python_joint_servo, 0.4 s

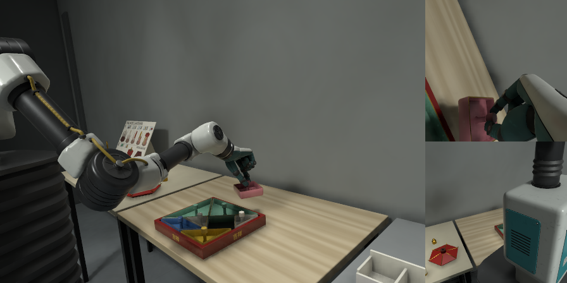R joints 3 41 95 19 -49 0, 498 -509 120, 18 -36 -91, 98 8 16, 4, tips 15 32 124, 16 57 126, 6 44 64, -10 41 57, -22 41 51. Torso joints 377. Base. Camera -310 -849 408, 86 48 -17, 47 -88 -9
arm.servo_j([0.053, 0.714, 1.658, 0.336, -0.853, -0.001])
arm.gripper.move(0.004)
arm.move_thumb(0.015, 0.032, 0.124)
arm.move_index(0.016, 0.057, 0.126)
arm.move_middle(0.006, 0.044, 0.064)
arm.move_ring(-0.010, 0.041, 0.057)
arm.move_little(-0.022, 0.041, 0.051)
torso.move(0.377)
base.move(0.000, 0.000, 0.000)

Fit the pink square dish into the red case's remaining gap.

arm.servo_j([-0.349, 0.862, 1.973, 0.016, -0.962, 0.616])
arm.gripper.move(0.000)
arm.move_thumb(0.017, 0.045, 0.120)
arm.move_index(0.018, 0.043, 0.121)
arm.move_middle(0.006, 0.045, 0.063)
arm.move_ring(-0.010, 0.042, 0.056)
arm.move_little(-0.021, 0.041, 0.052)
